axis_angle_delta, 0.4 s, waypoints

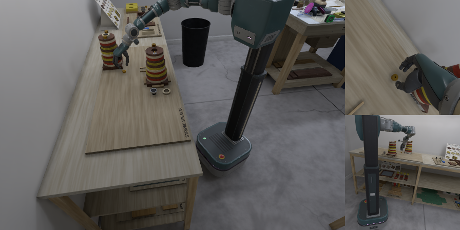R 597 -491 932, 0 -1 -100, 100 0 0, 37, tips 15 21 124, 24 72 125, 6 73 125, -10 40 66, -22 39 60. Base. Camera 891 630 1584, -36 -60 -71, -85 52 -1

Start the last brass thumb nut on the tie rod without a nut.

position: -0.1 0.0 -2.5; gripper: 3.7; thumb: 0.0 0.1 0.0; ring: 0.0 0.0 -0.1; little: 0.0 0.0 0.0
base: 0.0 0.0 0.0
